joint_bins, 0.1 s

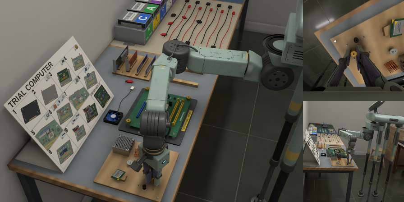R joints -9 96 -87 93 -84 93 39, 527 451 22, 0 0 -100, 90 -43 0, 15. Torso joints 600. Base. Camera 302 1089 936, 26 -71 -65, -94 -33 -1

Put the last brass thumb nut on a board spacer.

128 130 130 127 130 130 128 0 128 128 128 128
